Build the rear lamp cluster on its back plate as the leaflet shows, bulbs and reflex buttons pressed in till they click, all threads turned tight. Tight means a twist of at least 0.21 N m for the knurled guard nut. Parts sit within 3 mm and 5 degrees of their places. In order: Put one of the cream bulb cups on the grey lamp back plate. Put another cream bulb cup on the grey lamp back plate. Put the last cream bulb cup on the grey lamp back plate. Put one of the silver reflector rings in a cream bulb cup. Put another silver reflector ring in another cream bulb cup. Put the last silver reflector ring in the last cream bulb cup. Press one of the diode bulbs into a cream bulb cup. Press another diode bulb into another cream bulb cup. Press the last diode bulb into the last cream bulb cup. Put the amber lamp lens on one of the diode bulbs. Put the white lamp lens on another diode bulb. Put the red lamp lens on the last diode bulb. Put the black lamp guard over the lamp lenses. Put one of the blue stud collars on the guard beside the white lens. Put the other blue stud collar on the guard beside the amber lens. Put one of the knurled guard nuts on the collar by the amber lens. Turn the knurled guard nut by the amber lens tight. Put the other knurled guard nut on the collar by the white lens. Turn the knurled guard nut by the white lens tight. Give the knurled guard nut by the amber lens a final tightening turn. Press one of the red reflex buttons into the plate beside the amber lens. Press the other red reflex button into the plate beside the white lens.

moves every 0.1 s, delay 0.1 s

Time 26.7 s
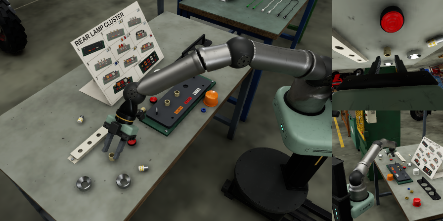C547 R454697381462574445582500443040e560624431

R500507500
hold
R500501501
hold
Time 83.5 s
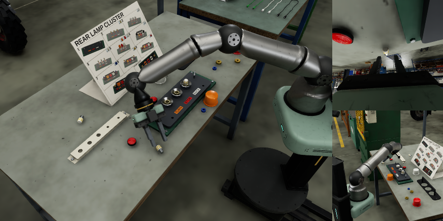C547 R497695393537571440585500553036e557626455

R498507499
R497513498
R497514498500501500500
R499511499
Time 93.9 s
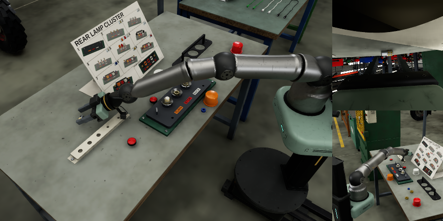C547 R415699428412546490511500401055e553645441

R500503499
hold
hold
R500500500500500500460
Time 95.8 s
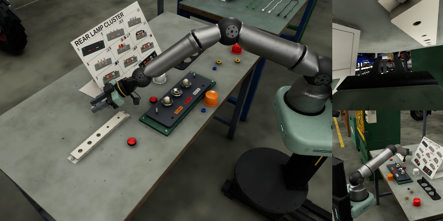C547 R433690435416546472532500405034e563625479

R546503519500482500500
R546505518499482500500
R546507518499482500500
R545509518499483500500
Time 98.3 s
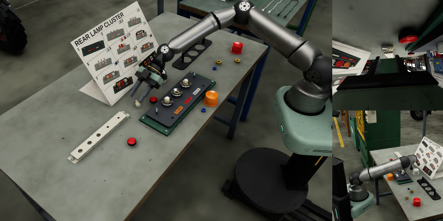C547 R470692449453561436581500441043e579624507

R501495500523481487500
R501497499524481489500
R501498499525481491500e475501453
R502500500526481492500
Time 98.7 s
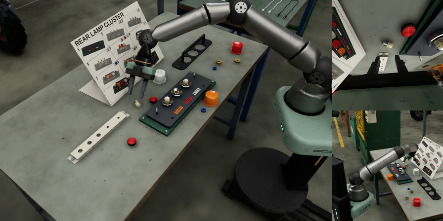C547 R471689449483586453594501467043e568620486

R501501500527481494500
R501501499527481496500
R502502500526481498500
R501502500527481500500
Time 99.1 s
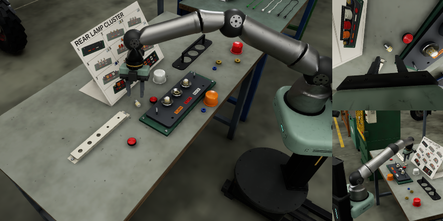C547 R472689449499599487600501495043e561621467

R501502500527481502500
R501502499527481504500
R501504500526481505500e506483479
R501504499525481507500e508481482
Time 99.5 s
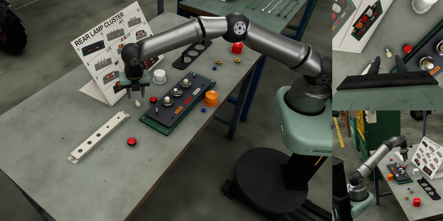C547 R472690449493596526597501524043e562614455

R501507500523482509500
R501508499520484509500
R501510499513489506500
R501510500507494503500
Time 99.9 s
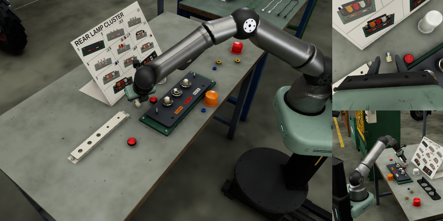C547 R472693449472582551588500548043e566607448

R500508501
R500505500
R500503499500500501500
hold
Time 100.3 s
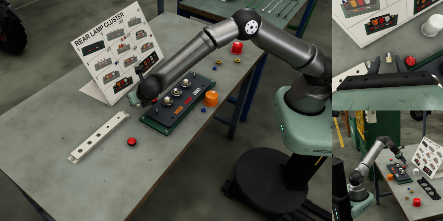C547 R472696449469579553586500551043e565608447

R500500500500500500500
hold
R500501500500500500493
R501506501500499500500
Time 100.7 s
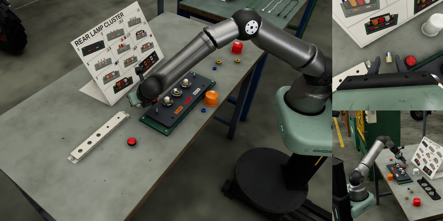C547 R472696449469579553586500551043e565608447

R501512502500498500500
R501513501
R501511500500499500500
R500508500
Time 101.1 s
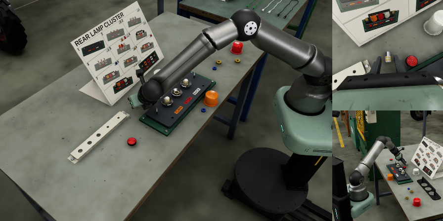C547 R473700449468579552585500552036e565609447

hold
R500501500
R500500500
hold
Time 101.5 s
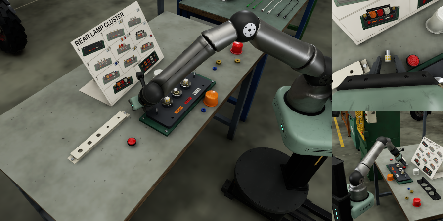C547 R473702449467579552585500553036e564610447

hold
R500500500500500500473
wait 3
R500499500
R501493500499500499500
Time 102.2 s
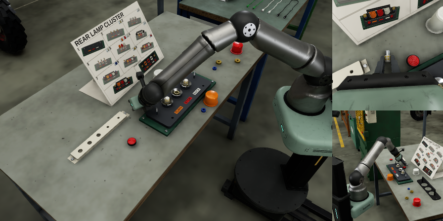C547 R473702449467579552585500553017e564610447

R503486501498500498500
R510480503491500494500
R518478505483501489500
R524479508477501486500e514485545
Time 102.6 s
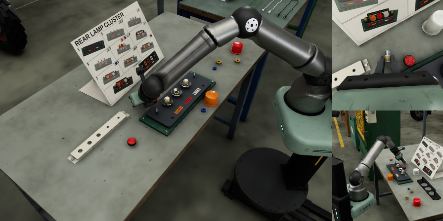C547 R476695450473585545585500553017e568604455

R527483507474501484500e513492550
R529486508473500483500e511499549
R529488507473500483500e510505547
R529489508472501483500
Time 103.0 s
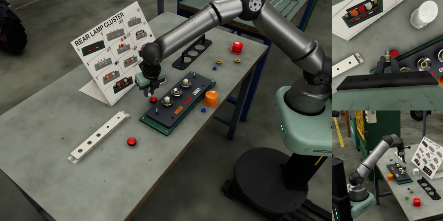C547 R488688453495599509585500552017e574602475

R529490508472501483500
R529491508472500483500
R529492507472500483500
R529493508472501483500
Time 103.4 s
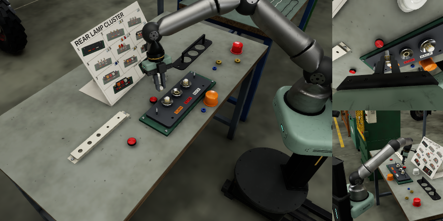C547 R500684456519593469586500551017e576609492

R529495508473501483500
R525499507476500485500e503532529
R520503505481500489500e502530525
R513507503488500493500e501521515
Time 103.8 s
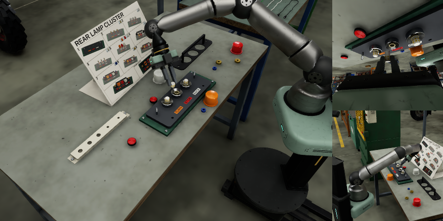C547 R512682459536569438586500551017e578621505

R506509501494500496500
R502508500
R501505501
R500502500
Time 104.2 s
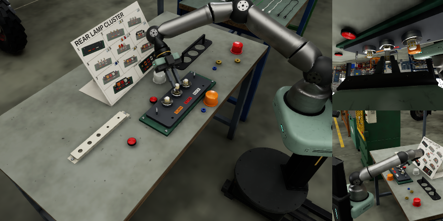C547 R514685460540562432586500551017e578625506

hold
hold
hold
R500501500
R500503500
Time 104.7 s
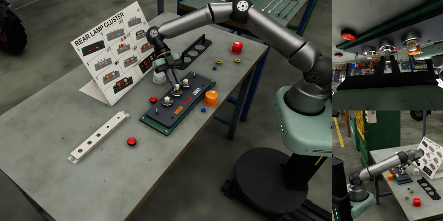C547 R514686460540562432586500551017e578625506

R500504500
R500505500
R500505500
R500505500
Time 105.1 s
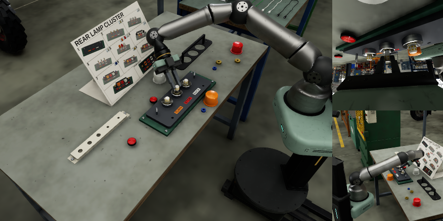C547 R514688460540562432586500551017e578626506

R500505500
R500505500
R500504500
R500504500
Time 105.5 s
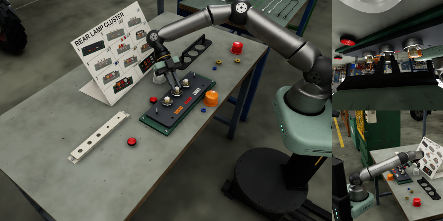C547 R514690460540562432586500551017e577627506

R500505500
R500506500
R500507500
R500508500
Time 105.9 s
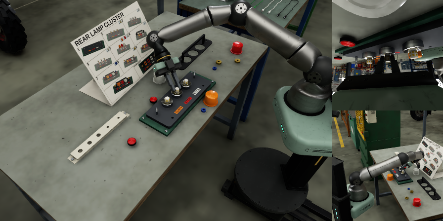C547 R514691460540561432586500551017e577628507

R500508500
hold
R500507500
R500505500
R500503500
